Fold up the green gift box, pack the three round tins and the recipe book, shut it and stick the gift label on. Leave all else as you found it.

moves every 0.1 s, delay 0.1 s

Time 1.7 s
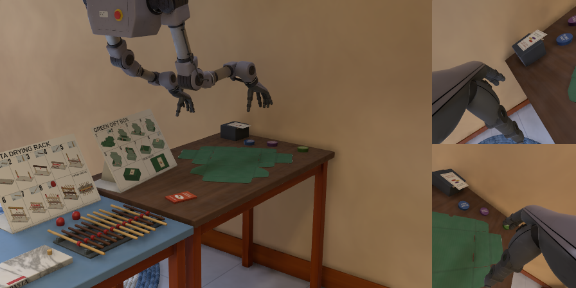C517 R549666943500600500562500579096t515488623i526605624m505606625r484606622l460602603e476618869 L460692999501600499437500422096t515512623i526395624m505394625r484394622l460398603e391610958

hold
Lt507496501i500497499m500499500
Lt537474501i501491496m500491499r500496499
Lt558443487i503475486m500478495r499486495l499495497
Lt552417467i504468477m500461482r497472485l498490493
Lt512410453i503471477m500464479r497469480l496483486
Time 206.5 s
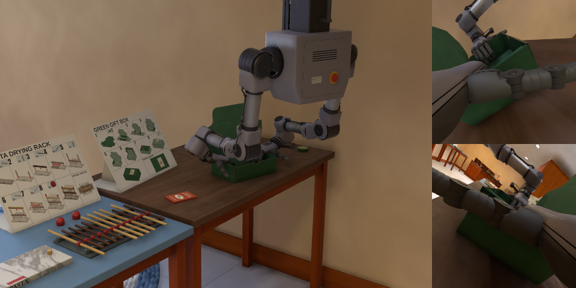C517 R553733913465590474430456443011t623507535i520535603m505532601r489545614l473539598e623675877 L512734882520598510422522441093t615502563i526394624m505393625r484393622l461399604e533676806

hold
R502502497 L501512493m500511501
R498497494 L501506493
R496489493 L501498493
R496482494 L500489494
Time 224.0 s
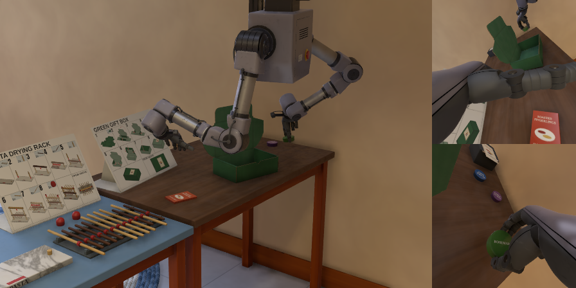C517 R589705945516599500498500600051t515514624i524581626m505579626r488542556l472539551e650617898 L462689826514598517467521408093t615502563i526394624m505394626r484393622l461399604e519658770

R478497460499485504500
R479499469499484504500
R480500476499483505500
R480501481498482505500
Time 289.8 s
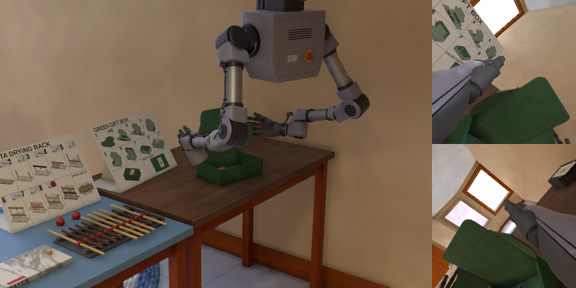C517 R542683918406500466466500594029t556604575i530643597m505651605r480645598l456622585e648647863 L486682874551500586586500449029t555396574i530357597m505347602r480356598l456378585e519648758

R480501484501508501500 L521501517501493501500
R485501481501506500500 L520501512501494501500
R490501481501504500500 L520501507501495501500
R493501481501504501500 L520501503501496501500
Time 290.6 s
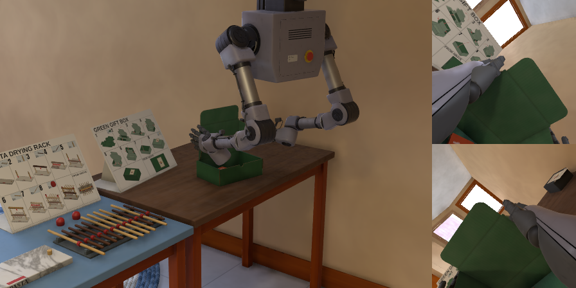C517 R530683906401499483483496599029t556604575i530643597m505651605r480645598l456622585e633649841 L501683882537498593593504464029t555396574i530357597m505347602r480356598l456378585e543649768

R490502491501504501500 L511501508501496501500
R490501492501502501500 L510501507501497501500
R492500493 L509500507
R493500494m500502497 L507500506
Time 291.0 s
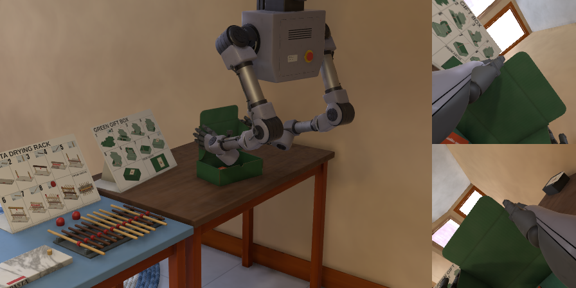C517 R526684902401497489490494599029t556604575i530643597m505652605r480645598l456622585e627648835 L506684886530497595595506470029t555396574i530357597m505347602r480356598l456378585e550648773

R495500496m500501498 L504500504i500501501
Rr500501499 Ll501502503
Rm500500499r500501499l501497503 Li500503504
Ri500498502m500499500l501497504 Li499504505r500502503l501503504
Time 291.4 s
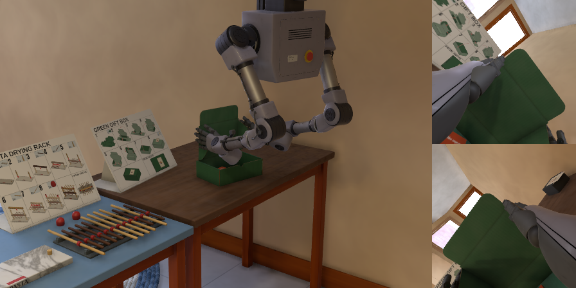C517 R525684901400497491491494599031t556604575i530644596m505655601r480646596l455624583e625648834 L507684887529498596596506471031t555396574i531354593m505346601r480354596l455375581e552648774

R497501498m500500499r500499501 L503501502i499505506r500503503l501504505
R498507496503498503500m500499500 L504507501503503502500m500501502r500503503l501504506
R501512494505498505500i500498503m500499499l501496505 L506513498506503504500i499505506m500502502r500504504l501505506
R504515492507498505500m500498501r500499500 L507515495507502505500i499506507m500502502l501505507
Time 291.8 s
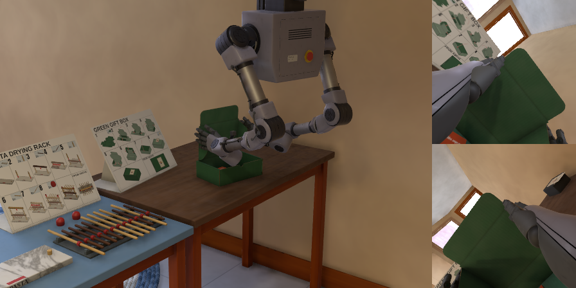C517 R525685901400496491491490599032t556604575i530645595m505656600r480646596l455624583e625649834 L507685886529496596595510471032t555396574i531354593m505344600r480354596l455375582e551648774

R506513489506498505500i500497504m500499500r500499500 L510513492507502505500i499507508m500501501r500503504
R508512487504498504500i500497503m500499499r500499501l501496505 L512512490505503503500i499507508m500502502r500503504
R509511486501497503500m500500498l501496505 L513511489i499508508l501505506
R509509486i500497504m500501496 L513510489501503498500i499508508m500501501l501505505
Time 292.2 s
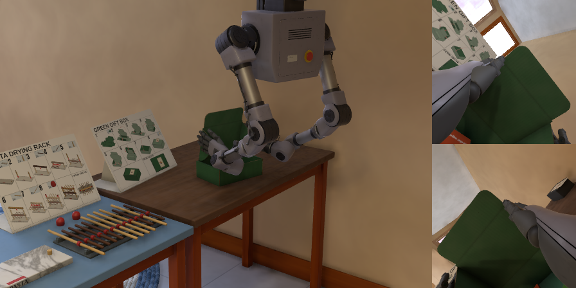C517 R528689897401491491493481598031t556604575i530644596m505655600r480645597l455623584e626650839 L510689882529491595594520473030t555396574i531355595m505347602r480355597l455377584e546650775

R509509485i500496504l501495506 L514509489i499507508l501505505
R509509485m500502494 L514510489500503498500i499507508
R509510486m500499502l501495505 L512510489i499507508r500502502l501504504
R509511487498496500500i499495505m500496507l501495505 L511511489500504498500i499506507
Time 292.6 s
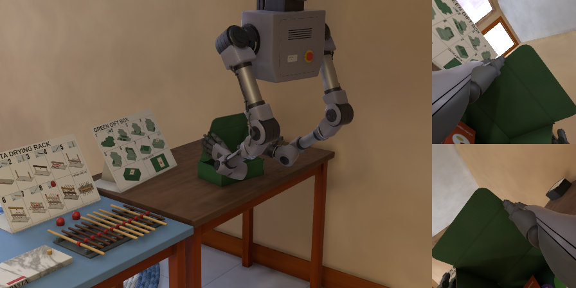C517 R532692892401491490492480598032t556604575i530644596m505657596r480646596l456622586e627650838 L514692878529490595594520473029t555396574i530357597m505347602r480355597l456379586e547649773

R509511488498494500500i499495505m500496507r500497503l501495505 L511511489499506498500i499505506
R510508490497492499500i499495506m500498503l501497502 L509509489498508497500i499505505r500503503
R512506490495490497500r500496505l501498502 L508506487495510495500i499505505l501502502
R512503491492488494500i499495506r500497504l500499500 L507503486493513493500
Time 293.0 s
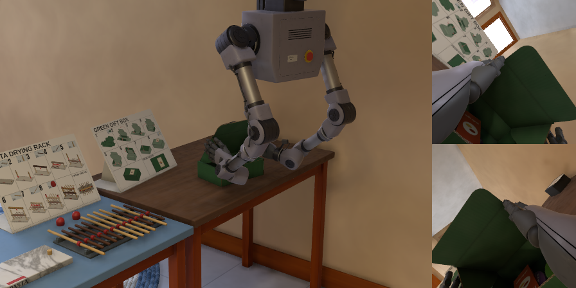C517 R536696888402491484486482597030t556604575i530643597m505654601r480646595l456619588e630649839 L517695872535491593593518467029t555396574i530358598m505347602r480355597l456380588e546649770

R514503492490486492500i499496505l500501500 L505503485491515492500r501504504
R515504494491485492500m500498502r501495506 L502504485490516493500l500501501
R515505496492484493500l500501500 L501506485491516494500r501505506
R513506497493485494500i500498502m500497503l500499501 L500506485492515495500r501505505l500500499
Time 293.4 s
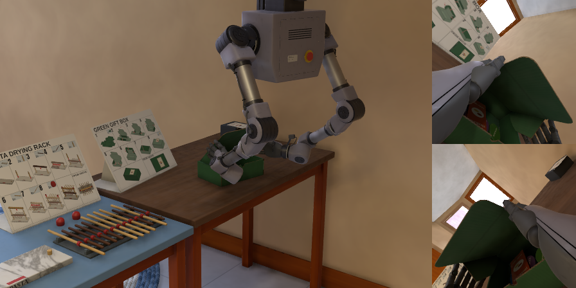C517 R543697885405498469469495595029t556604575i530641600m505655600r480647595l456620587e639646839 L519697866550498586586504450028t555396574i530360601m505346601r480354595l456381589e544646762

R512506498495486494500i500501499r501494507l500501498 L499506487493513496500i500498499l499497497
R508504498497491496500i500503496m500498503 L500504492496509498500i500496496m500502502r501506507
Ri500503496m500497503r501493508l500501499 L501502497i501496495r501504505
R501501498498498500500i500502497m500498503r501492509l500502498 Li500497497m500501502r501504506l500499499
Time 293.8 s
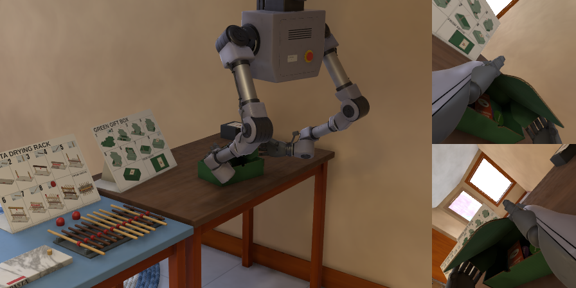C517 R547699884410503456456502590029t556604575i530641599m505654602r480647594l456620587e644645843 L519699861561502579579498439029t555396574i530359600m505346601r480353594l456379586e539644757

Lm500501502r501506507
Rr501492509l499503497 Lr501507508l500499499
Rr501491510 Li499505506r501508509
Rm500498502l499503497 Li499507508
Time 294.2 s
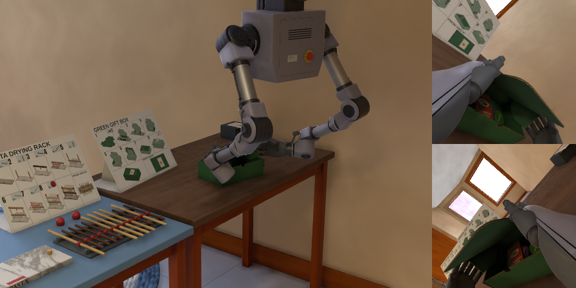C517 R547699884410502456456502590030t556604575i530643597m505654602r480647595l456622586e644644843 L519699861561502579579498439030t555396574i530356597m505346602r480354595l456378586e539644757

Rm500499501r501491510 Li499506506r501507508
Rm500499501r501491510l500501498 Li499511509
Li499511509
Rr501490510 Li499511509r501506507
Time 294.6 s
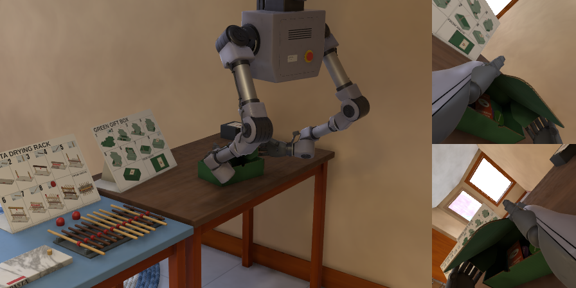C517 R547699884410503456456502590030t556604575i530643597m505653602r480646596l456622585e644644843 L519699861561502579579498439024t555396574i529368609m505346602r480354596l456378586e539644757

R500501498l500501498 Li499512508r501506506l499500499
Rl500502497 Li499512507r502505505l499500499
Li499512507r502505505l499500500
Li499513507r502504505l499499500
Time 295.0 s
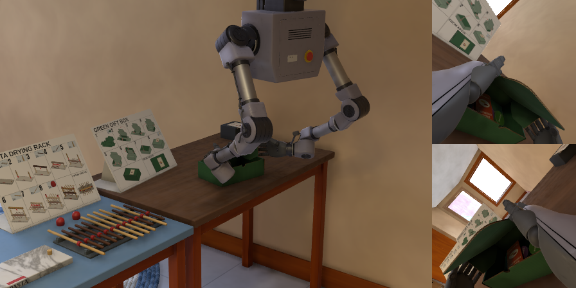C517 R547699884410503456457502590029t556604575i530643597m505653603r480645597l456622586e645644843 L519699861561503579579497439019t555396574i528378616m505347603r480355597l456379586e539644757

Rl500502496 Li499513506r502503504l499499500
Rm500500499l500502496 Li499512506r503504504l499500499
Rl500502495 Li499508503r503504505l499501500
Rm500501499l499503495 Li499504502r503505505l498501500
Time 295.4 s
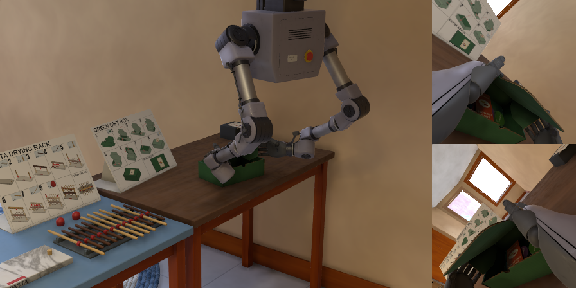C517 R547699884410503457457502590029t556604575i530643597m505652603r480645598l456622585e645644843 L519699861561503579580497439015t555396574i527385620m505347603r480356598l456379587e539644757

Rl499503494 Li499503501r504504505l498499498
R501499500l500502495 L502501501i499502501r504505506l497498496
R503498502r501491508 L502501500i498504502r505505506l497497496
R505497504 L501501500i498504502r505505505l497498496
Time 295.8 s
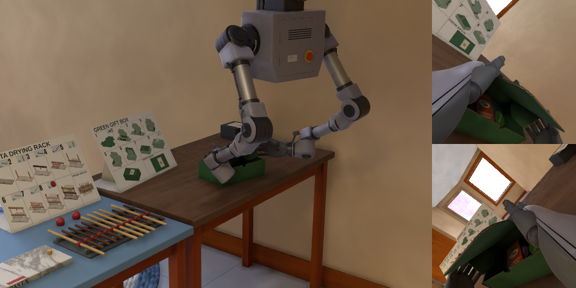C517 R548699884410503456456503590030t556604575i530643597m505653602r480644598l455625580e645644843 L519699861561503579579498439015t556396574i527386620m505347603r480355598l456380588e539644757

R505496505l500499503 L500501499i498505502r505505505l497498497
R507495506r501493506l501498505 Li498504502r506504504l498500499
R509493508 L500500499i497503501r506504505l500499499
R515491513r501496504l500498503 Li497502501r506504505
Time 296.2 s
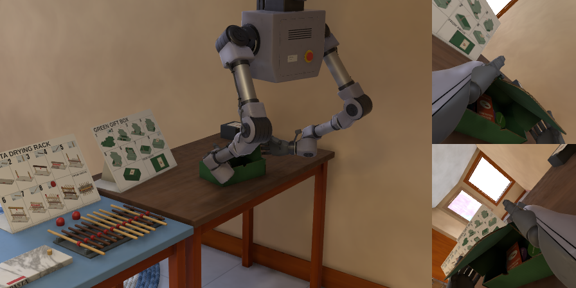C517 R551697887410502456456504590030t556604575i530643597m505653602r481639603l455624582e648643845 L518699860561502579579498439013t556396574i527389622m505347603r480357599l456378585e538644757

R521490518r500499501l500499503 Li497502501r506503504
R527488522r499505496 L500501501500501499500i496502501r506502503
R527487522r499507494 Li496503501r507502502
R517492514 Li496503501r507502502
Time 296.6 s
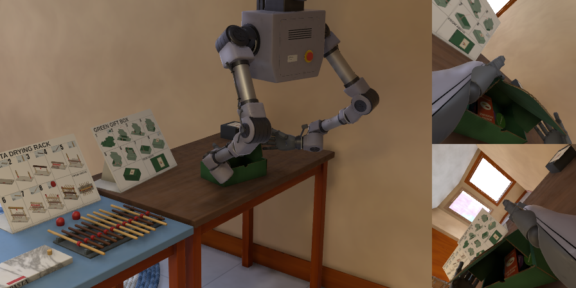C517 R560693894411502455455503589030t556604575i530643597m505653602r481638604l456623585e657640854 L518699860562502578578497438012t556396574i526391623m505347603r480360603l456377584e538644756

R506497506r499505495 Li495502500r508503502
Li495501500r508503503
Li495501500r508503503
L501500500i495500500r509503503
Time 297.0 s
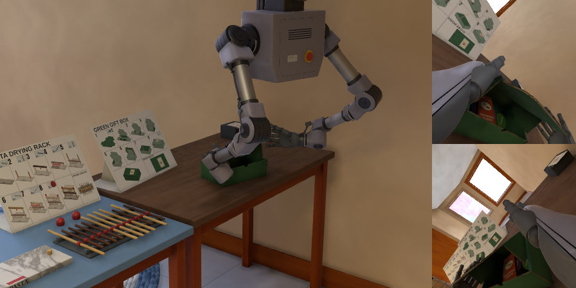C517 R562691897411502455455503589030t556604575i530643597m505653602r480644598l456622585e661637859 L518699860562502578578497438010t556396574i526394623m505347603r481362604l456377584e537644757

R501502502502497500500 Li494501500r509503503
R501503505505493500500 Li494501500r510503503
R500504508507490500500 Li499512503r500498499
R500505508508489500500 Li499512503
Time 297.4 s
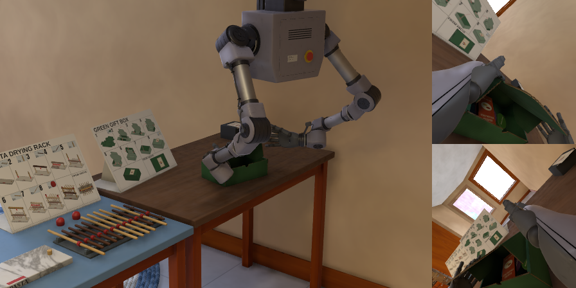C517 R563692898414504449449499586030t556604575i530643597m505653602r480645597l456622586e661638861 L518699860562502578578497438010t556396574i526396624m505347603r481364605l456377584e537644757

R500505509508488500500
R501505509509487500500 Li499507501
R500505510510486500500 Li499507501
R500505510510485500500 Li499508501
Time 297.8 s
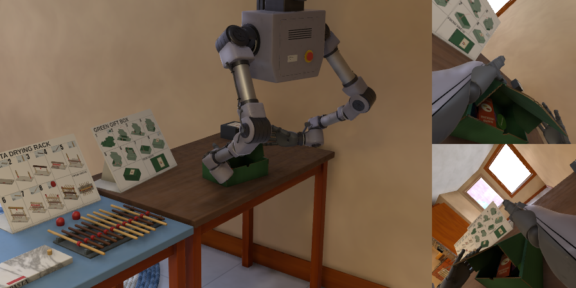C517 R563695901424511436435489575030t556604575i530643597m505653602r480645597l456622586e658641869 L518699860562502578578497438004t556396574i525407626m505347603r481361604l456377584e537644757

R500505511510484501500 Li499508501
R500506511511484501500 Li499508500
R500506511512484500500 Li499507500
R500506510511484500500
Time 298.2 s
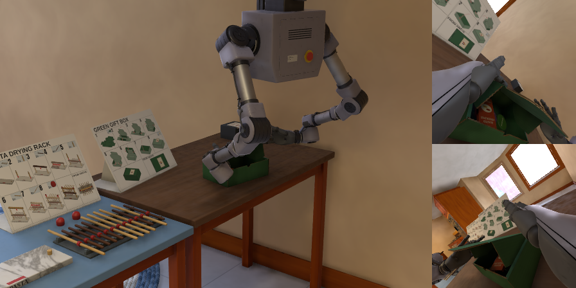C517 R563697905440521423420478557030t556604575i530643597m505653602r480645597l456622586e652645878 L518699861562502578578497438001t556396574i524414627m505347603r481361604l456377584e537644757

R500506511511483500500
R499506511511483500500
R499505511512483500500
R499506510511484500500
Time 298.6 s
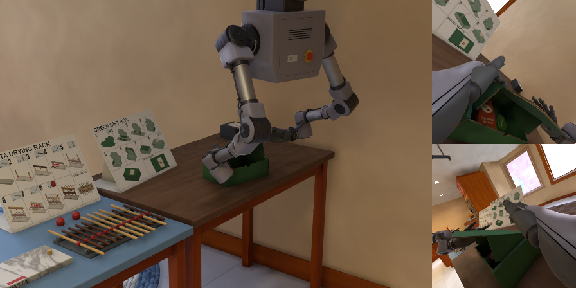C517 R564700909459534415410471532030t556604575i530643597m505653602r480645597l456622586e643649886 L518699861562502578578497438000t556396574i524416627m505347603r481361604l456377584e537644757

R499506510511485500500
R498506509511485500500
R498506509510485500500
R498506508509486500500
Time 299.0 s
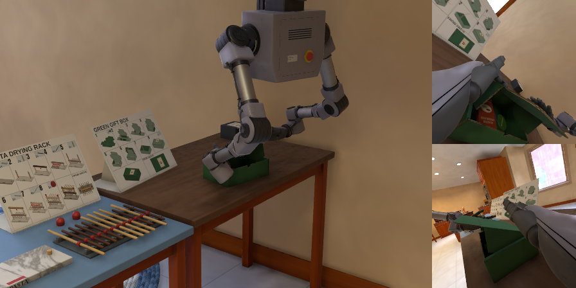C517 R564703913478547415406468507030t556604575i530643597m505653602r480645597l456622586e634651893 L518699861562502578578497438000t556396574i524416627m505347603r481361604l456377584e537644757

R498505508509488500500
R498505508509489500500
R497506507508490501500
R497506507507491501500
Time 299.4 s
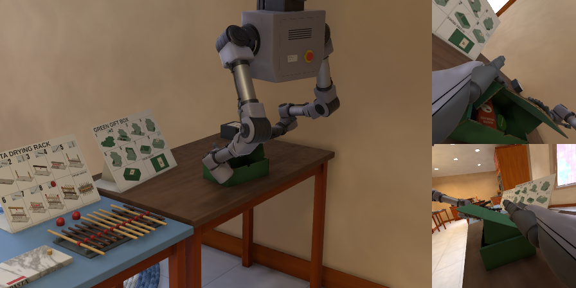C517 R564706916492557418406467487030t556604575i530643597m505653602r480645597l456622586e625653897 L518699860562502578578497438000t556396574i524416627m505347603r481361604l456377584e537644757

R496505506505493500500
R496505506505494500500
R495505504504496501500
R493504502503498501500
